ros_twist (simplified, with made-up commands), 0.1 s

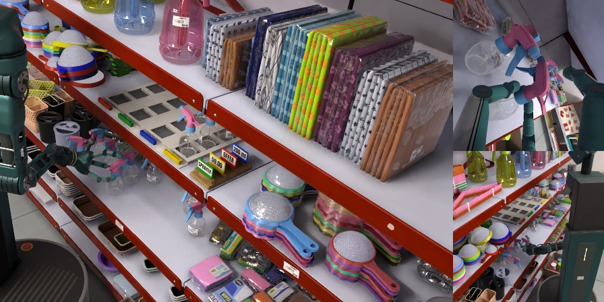R 255 331 109, 94 22 -25, 31 -82 49, 67, tips 0 -26 152, 63 37 152, -22 13 155. Base. Camera 940 -1126 1315, -14 82 -56, 96 25 12

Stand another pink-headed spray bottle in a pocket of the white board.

twist: {linear: {x: -0.050, y: -0.049, z: 0.061}, angular: {x: 0.00, y: 0.00, z: 0.26}}
gripper: {position: 0.052}
thumb: {thumb_x: 0.000, thumb_y: 0.000, thumb_z: 0.000}
index: {index_x: 0.000, index_y: 0.000, index_z: 0.000}
middle: {middle_x: 0.000, middle_y: 0.000, middle_z: 0.000}
cmd_vel: {linear: {x: 0.000, y: 0.000}, angular: {z: 0.00}}
